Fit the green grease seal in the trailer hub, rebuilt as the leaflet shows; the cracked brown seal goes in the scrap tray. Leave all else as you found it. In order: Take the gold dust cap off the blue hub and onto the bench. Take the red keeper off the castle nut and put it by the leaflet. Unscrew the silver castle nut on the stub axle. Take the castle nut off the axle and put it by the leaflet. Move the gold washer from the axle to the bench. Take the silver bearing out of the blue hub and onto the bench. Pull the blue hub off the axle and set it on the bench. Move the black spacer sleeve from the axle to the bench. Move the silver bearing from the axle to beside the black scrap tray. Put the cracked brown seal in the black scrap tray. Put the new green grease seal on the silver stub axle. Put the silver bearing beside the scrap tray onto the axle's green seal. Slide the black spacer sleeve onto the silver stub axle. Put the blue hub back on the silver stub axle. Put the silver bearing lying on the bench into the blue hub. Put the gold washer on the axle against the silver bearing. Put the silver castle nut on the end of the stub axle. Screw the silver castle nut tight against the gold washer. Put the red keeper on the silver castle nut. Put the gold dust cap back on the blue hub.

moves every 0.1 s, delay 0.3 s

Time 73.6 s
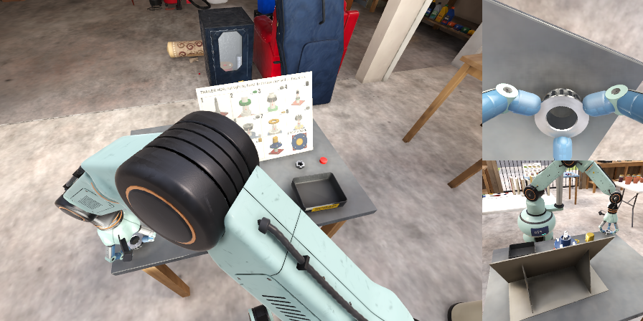C550 R422659303501600500400501491041t500470632i525514632m476514632e487543280

Rt500497501i502502501m497502501
Rt500495503i504503503m496502502
Rt500494505i506504506m493504506
R500500500t500496504i504503505m495503505
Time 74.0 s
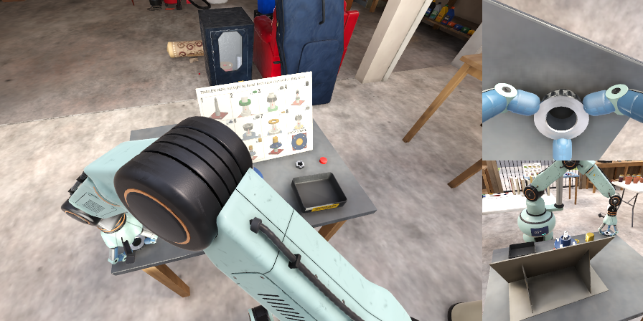C550 R422661304500600500400500491044t500469632i526514632m475514632e486544281

Rt500499502i502502502m497502503
R500498500
R500485500
R500470500
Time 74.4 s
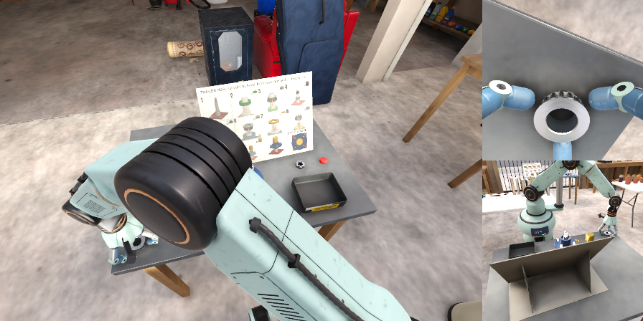C550 R422662304500600500400500491057t500463637i531518637m469518637e486544281

R500457500
R501450501
R507449503
R514452507
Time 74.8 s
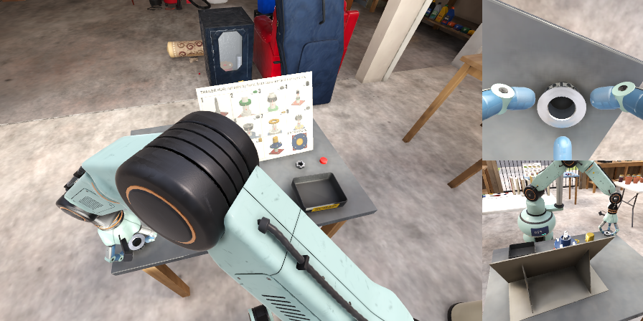C550 R422650304500600500400500491056t500464637i531518637m469518638e490538279

R526462515
R537474521
R543484525
R546490526
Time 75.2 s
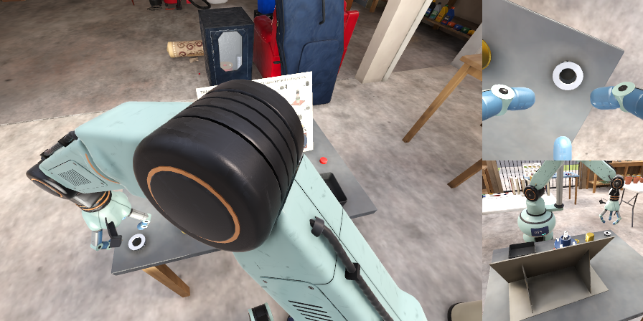C550 R426631306500600500400500491056t500464637i531518637m469518638e501528277

R547493526
R546494527
R545494527
R546493526
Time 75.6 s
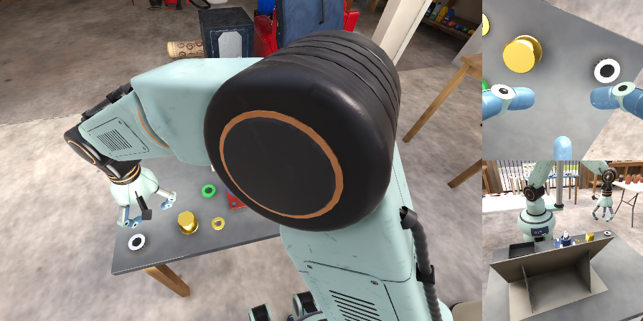C550 R445624317500600500400500491056t500464637i531518637m469518638e514521278

R547493526
R547493527
R547493527
R546494526
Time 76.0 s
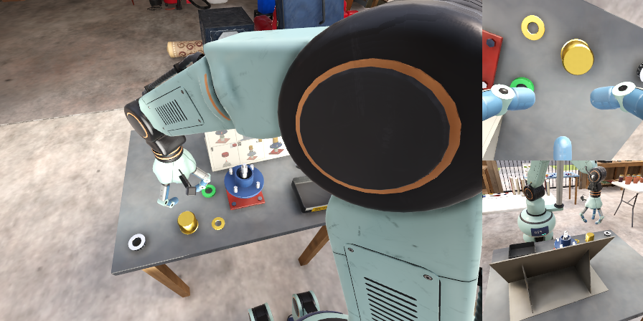C550 R465621329499600500400499491056t500464637i531518637m469518638e525517278

R546494526
R544494525
R538494522
R529495517
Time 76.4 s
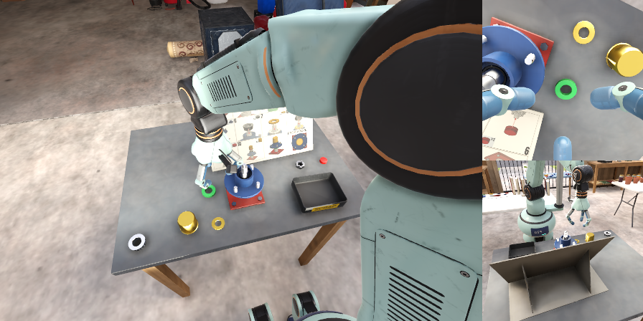C550 R486619340499600500400499491056t500464637i531518637m469518638e533515278

R515498509
hold
R500500500
hold
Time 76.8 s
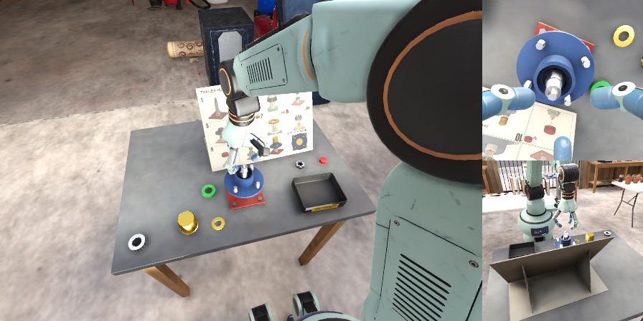C550 R500616349499600500400499491056t500464637i531518637m469518638e536515279

hold
Rt500494504i505503504m495503504
Rt500479510i518510510m482510510
Rt500465510i531518510m469518510
Rt500463505i530518506m470518505
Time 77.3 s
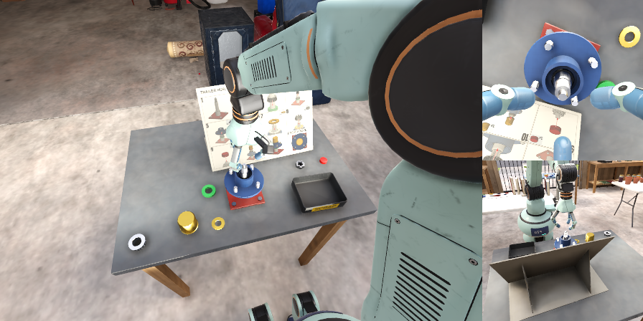C550 R501616349500600500400500491056t500464637i531518637m469518638e536515279

Ri524514500m476514499
Rt500487498m487507498
Rt500495499
Rm498501500
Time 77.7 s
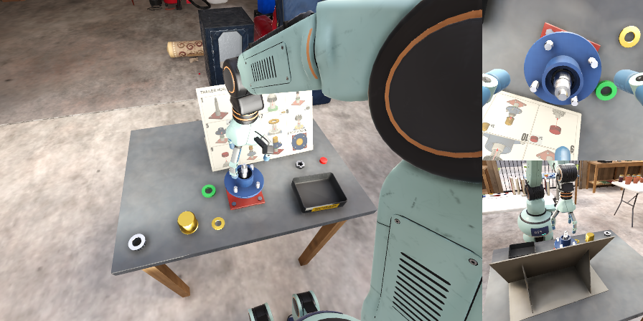C550 R501616349500600500400500491129t500426648i562536648m438536648e536515279

hold
R500501500500499500500t500506500i495497500m506497500
R500504500500497500500t500513500i490494500m511494500
R500509500500496500500t500512500i490494500
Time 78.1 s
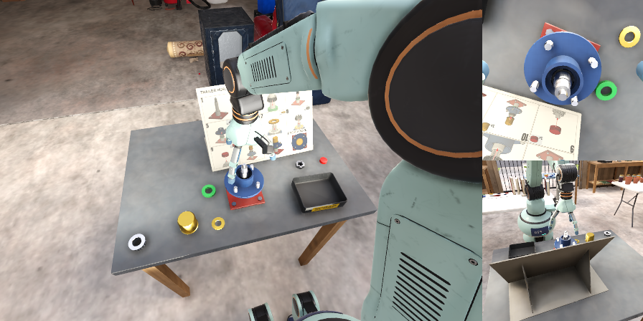C550 R501616349500600500400500491142t500418646i571541647m429541646e536515279

R500511500500495500500t500510500i491494500m509495500
R500511500500495500500t500506500i491494500m510494500
R500511500500495500500t500505500i490494500m510494500
R500511500500495500500t500505500i490495500m510494500
